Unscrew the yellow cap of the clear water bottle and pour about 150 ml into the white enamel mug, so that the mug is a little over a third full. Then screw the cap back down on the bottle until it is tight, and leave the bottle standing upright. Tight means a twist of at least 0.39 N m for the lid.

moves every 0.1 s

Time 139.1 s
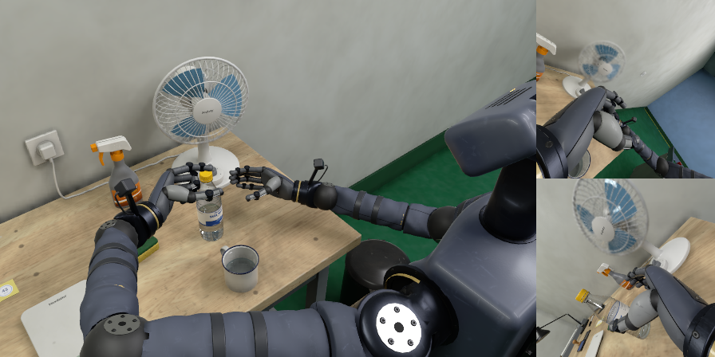C541 R483716494411491456455500590086t515497624i521598625m504597625r488597622l473597606e607716458 L472663439594509532533500405040t516491624i515416625m506456574r490460566l479461559e457635329

hold
L501500500
R500499501
hold
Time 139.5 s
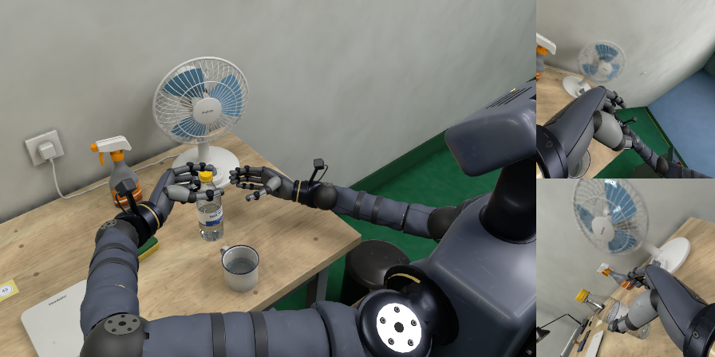C541 R483715494411491456455500590086t515497624i521598625m504597625r488597622l473597606e607715458 L472663439594509532533500405040t516491624i515416625m506456574r490460566l479461559e457635329

hold
hold
L501499500
hold
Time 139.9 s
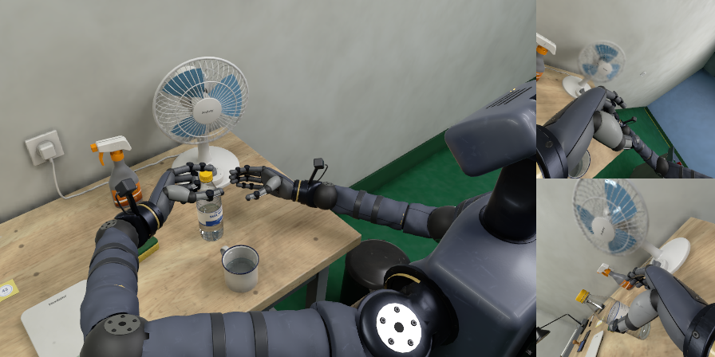C541 R483715494411491456455500590086t515497624i521598625m504597625r488597622l473597606e607715458 L472663439594509532533500405040t516491624i515416625m506456574r490460566l479461559e457635329

hold
hold
hold
hold
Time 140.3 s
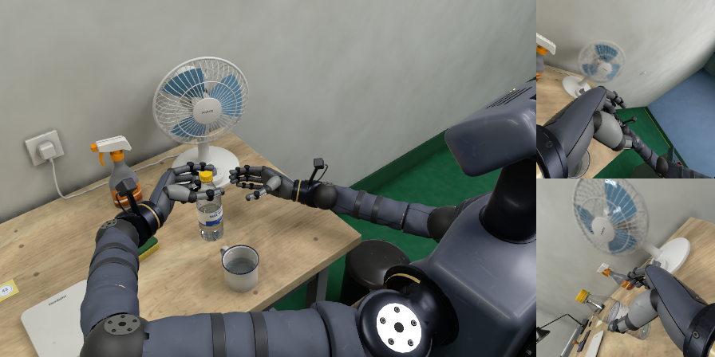C541 R483715494411491456455500590086t515497624i521598625m504597625r488597622l473597606e607715458 L472662439594509532533500405040t516491624i515416625m506456574r490460566l479461559e457635329

hold
hold
hold
hold
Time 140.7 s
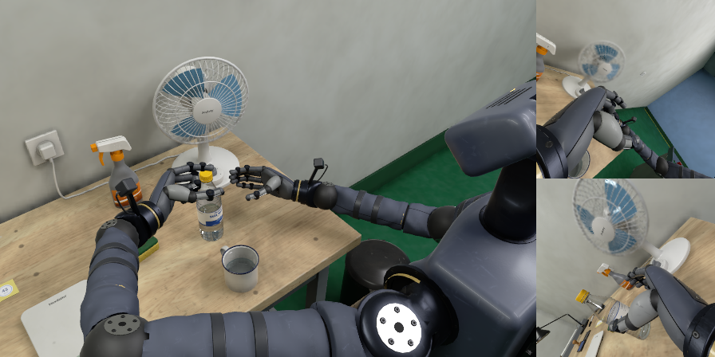C541 R483715494411491456455500590086t515497624i521598625m504597625r488597622l473597606e607715458 L472662439594509532533500405040t516491624i515416625m506456574r490460566l479461559e457635329

hold
hold
hold
hold
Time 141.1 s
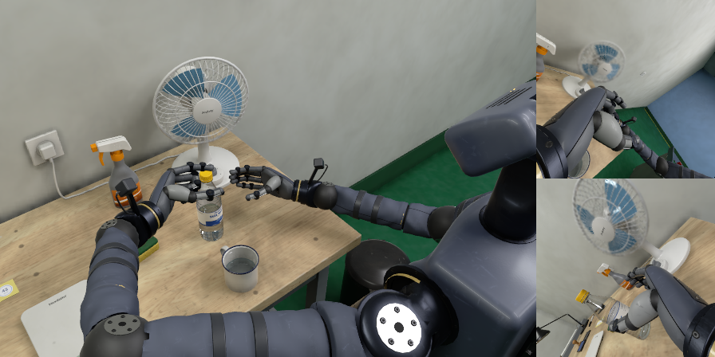C541 R483715494411491456455500590086t515497624i521598625m504597625r488597622l473597606e607715458 L472662439594509532533500405040t516491624i515416625m506456574r490460566l479461559e457635329

hold
hold
hold
hold
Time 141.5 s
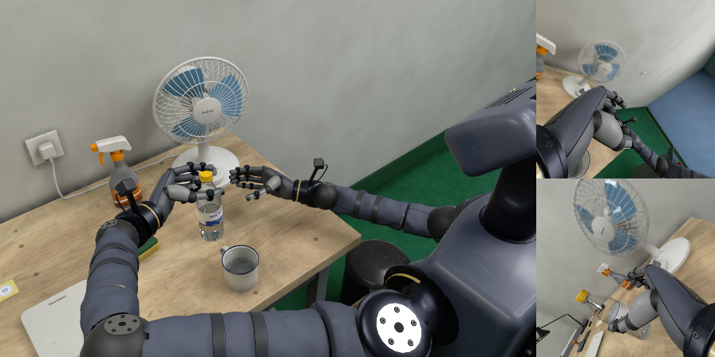C541 R483715494411491456455500590086t515497624i521598625m504597625r488597622l473597606e607715458 L472662439594509532533500405040t516491624i515416625m506456574r490460566l479461559e457635329

hold
hold
hold
hold
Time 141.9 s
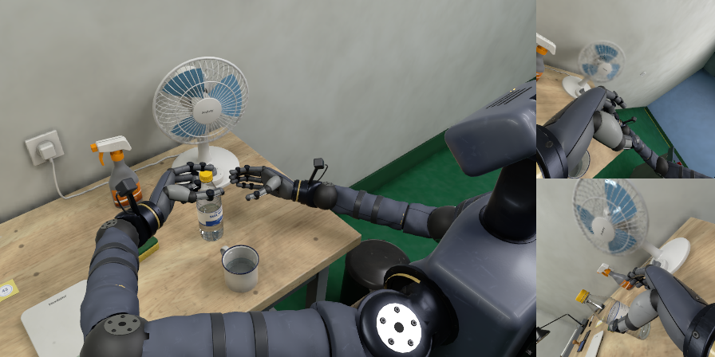C541 R483715494411491456455500590086t515497624i521598625m504597625r488597622l473597606e607715458 L472662439594509532533500405040t516491624i515416625m506456574r490460566l479461559e457635329

hold
hold
hold
hold
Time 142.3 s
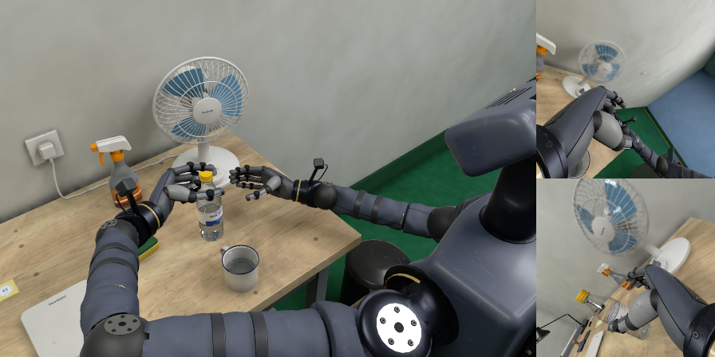C541 R483715494411491456455500590086t515497624i521598625m504597625r488597622l473597606e607715458 L472662439594509532533500405040t516491624i515416625m506456574r490460566l479461559e457635329

hold
hold
hold
hold
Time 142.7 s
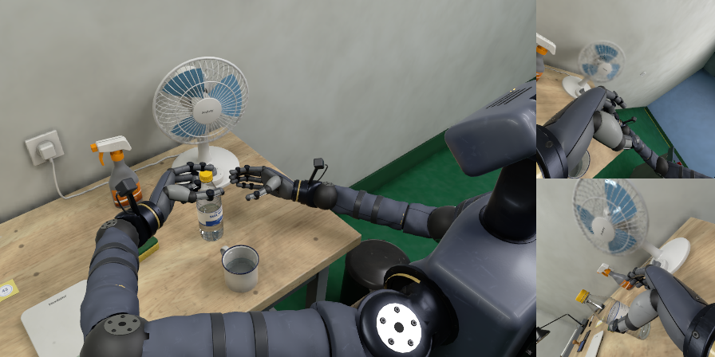C541 R483715494411491456455500590086t515497624i521598625m504597625r488597622l473597606e607715458 L472662439594509532533500405040t516491624i515416625m506456574r490460566l479461559e457635329

hold
hold
hold
hold
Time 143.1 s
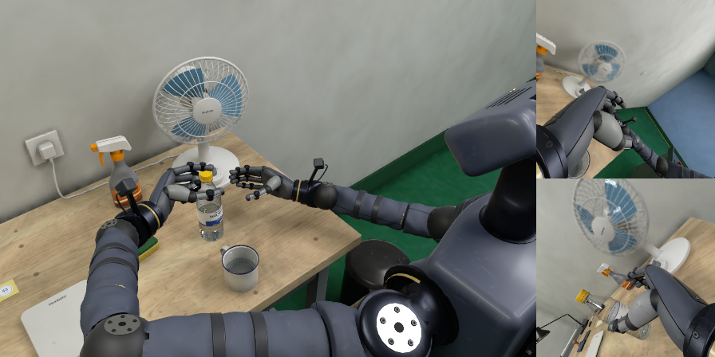C541 R483715494411491456455500590086t515497624i521598625m504597625r488597622l473597606e607715458 L472662439594509532533500405040t516491624i515416625m506456574r490460566l479461559e457635329

hold
hold
hold
hold
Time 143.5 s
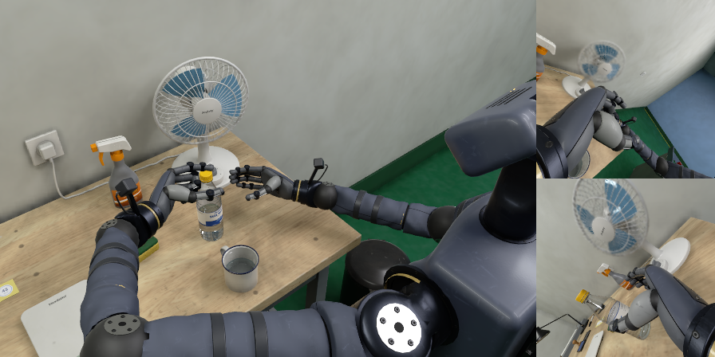C541 R483715494411491456455500590086t515497624i521598625m504597625r488597622l473597606e607715458 L472662439594509532533500405040t516491624i515416625m506456574r490460566l479461559e457635329

hold
hold
hold
hold
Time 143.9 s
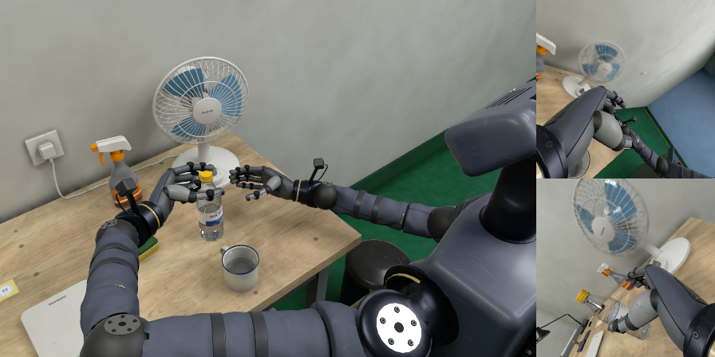C541 R483715494411491456455500590086t515497624i521598625m504597625r488597622l473597606e607715458 L472662439594509532533500405040t516491624i515416625m506456574r490460566l479461559e457635329

hold
hold
hold
hold
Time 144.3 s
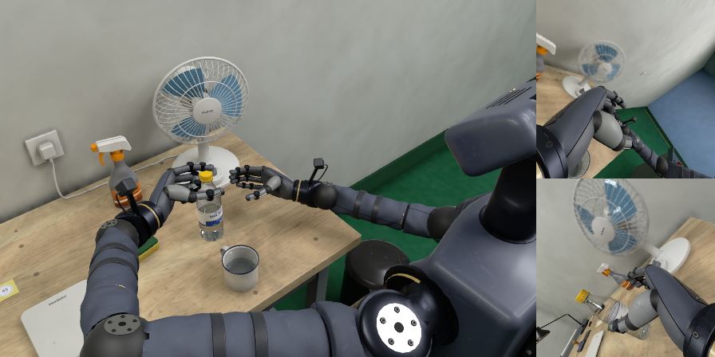C541 R483715494411491456455500590086t515497624i521598625m504597625r488597622l473597606e607715458 L472662439594509532533500405040t516491624i515416625m506456574r490460566l479461559e457635329

hold
hold
hold
hold
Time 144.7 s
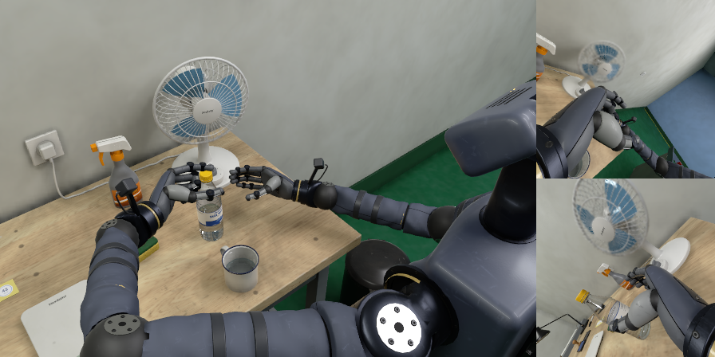C541 R483715494411491456455500590086t515497624i521598625m504597625r488597622l473597606e607715458 L472662439594509532533500405040t516491624i515416625m506456574r490460566l479461559e457635329

hold
hold
hold
hold
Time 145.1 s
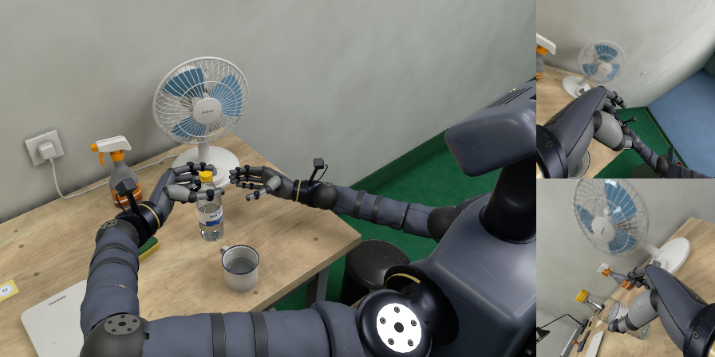C541 R483715494411491456455500590086t515497624i521598625m504597625r488597622l473597606e607715458 L472662439594509532533500405040t516491624i515416625m506456574r490460566l479461559e457635329

hold
hold
hold
hold
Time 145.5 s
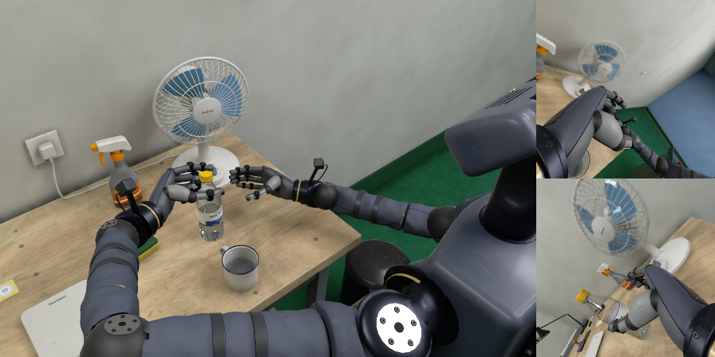C541 R483715494411491456455500590086t515497624i521598625m504597625r488597622l473597606e607715458 L472662439594509532533500405040t516491624i515416625m506456574r490460566l479461559e457635329

hold
hold
hold
hold
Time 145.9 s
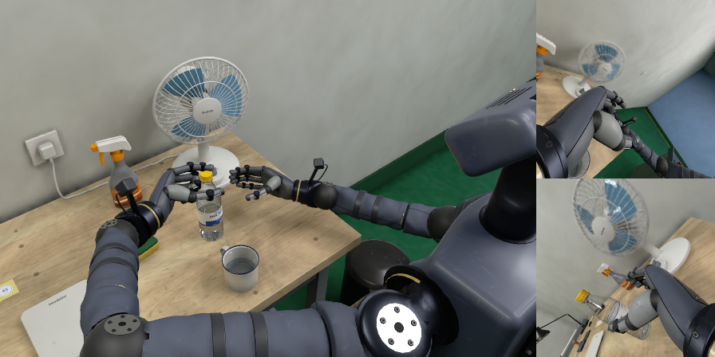C541 R483715494411491456455500590086t515497624i521598625m504597625r488597622l473597606e607715458 L472662439594509532533500405040t516491624i515416625m506456574r490460566l479461559e457635329

hold
hold
hold
hold
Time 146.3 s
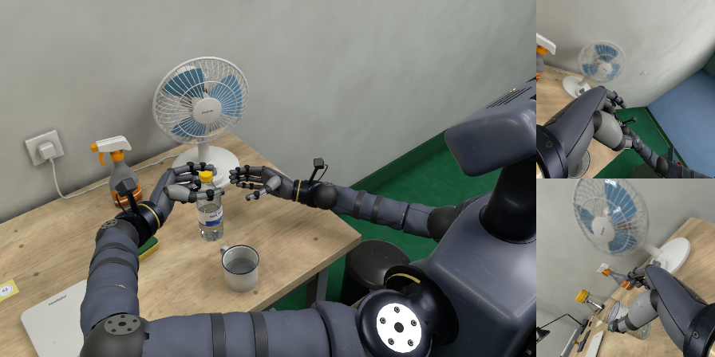C541 R483715494411491456455500590086t515497624i521598625m504597625r488597622l473597606e607715458 L472662439594509532533500405040t516491624i515416625m506456574r490460566l479461559e457635329

hold
hold
hold
hold
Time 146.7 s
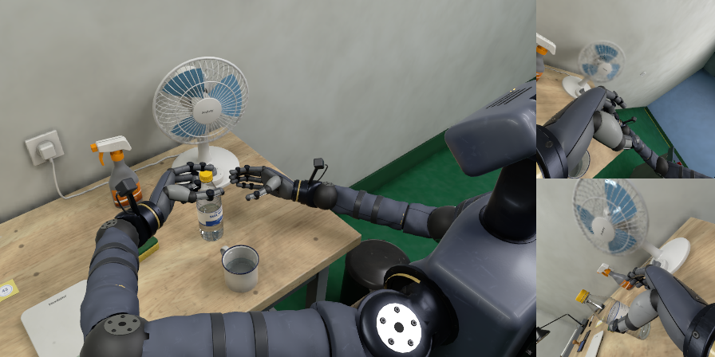C541 R483715494411491456455500590086t515497624i521598625m504597625r488597622l473597606e607715458 L472662439594509532533500405040t516491624i515416625m506456574r490460566l479461559e457635329

hold
hold
hold
hold
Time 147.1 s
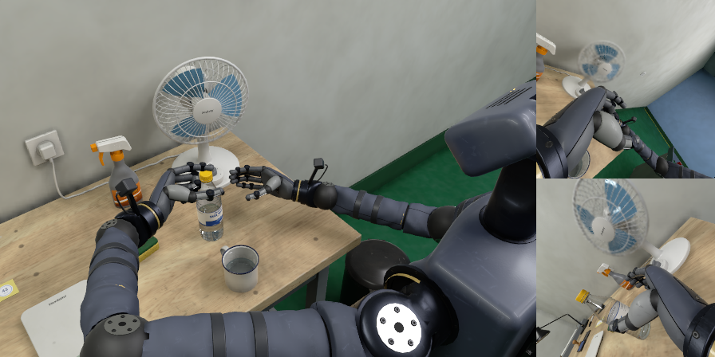C541 R483715494411491456455500590086t515497624i521598625m504597625r488597622l473597606e607715458 L472662439594509532533500405040t516491624i515416625m506456574r490460566l479461559e457635329

hold
hold
hold
hold
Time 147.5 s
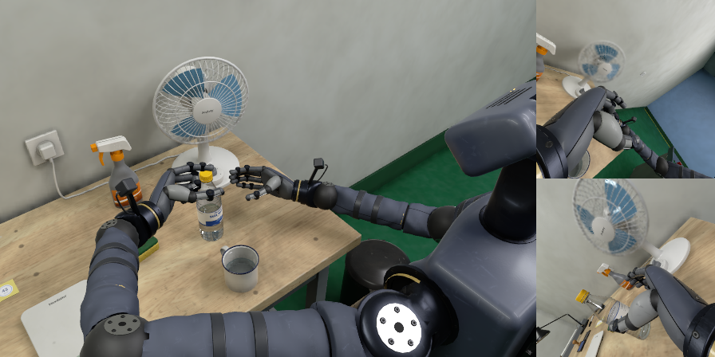C541 R483715494411491456455500590086t515497624i521598625m504597625r488597622l473597606e607715458 L472662439594509532533500405040t516491624i515416625m506456574r490460566l479461559e457635329

done
